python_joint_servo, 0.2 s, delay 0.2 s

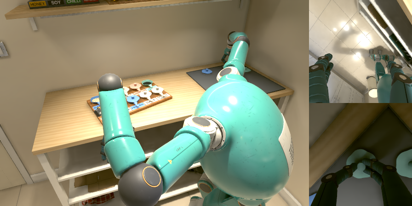R joints 87 115 -115 39 -37 68 -72, 209 -865 897, 4 -16 -99, -99 -10 -2, 10, tips 0 -15 145, 12 12 146, -12 12 146. L joints 120 115 -62 127 -57 106 -45, 323 359 1056, 1 0 -100, 0 -100 0, 126, tips 0 75 145, 12 -74 147, -12 -74 147. Torso joints 390. Base. Camera -62 750 1578, 43 -71 -56, -87 -49 -4
right.servo_j([1.517, 2.015, -2.013, 0.682, -0.650, 1.194, -1.261])
right.gripper.move(0.010)
right.move_thumb(0.000, -0.015, 0.145)
right.move_index(0.012, 0.012, 0.146)
right.move_middle(-0.012, 0.012, 0.146)
left.servo_j([2.096, 2.010, -1.083, 2.214, -1.001, 1.846, -0.777])
left.gripper.move(0.126)
left.move_thumb(0.000, 0.075, 0.145)
left.move_index(0.012, -0.074, 0.147)
left.move_middle(-0.012, -0.074, 0.147)
torso.move(0.390)
base.move(0.000, 0.000, 0.000)

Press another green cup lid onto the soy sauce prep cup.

right.servo_j([1.499, 2.114, -1.666, 0.786, -0.953, 1.344, -1.120])
right.gripper.move(0.000)
right.move_thumb(0.000, -0.001, 0.139)
right.move_index(0.012, 0.002, 0.142)
right.move_middle(-0.012, 0.001, 0.142)
